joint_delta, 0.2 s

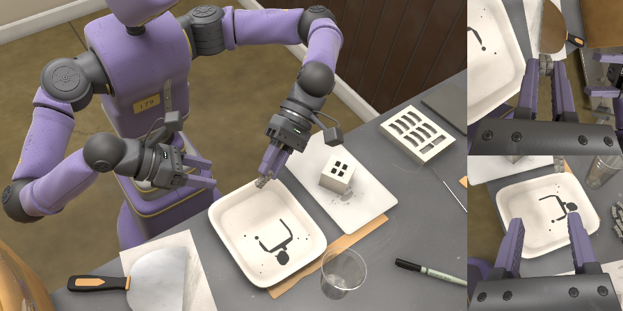R joints 71 45 -34 124 -96 66 -10, 394 -29 195, 42 79 -45, 91 -33 26, 41. L joints 111 56 -85 103 -61 48 27, 445 70 194, 36 -76 -54, -40 -64 65, 12. Torso joints 226. Camera 779 -209 835, -50 31 -81, 53 85 0

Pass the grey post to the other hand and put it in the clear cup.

R497499501499499500498527 L578496395497548463475497
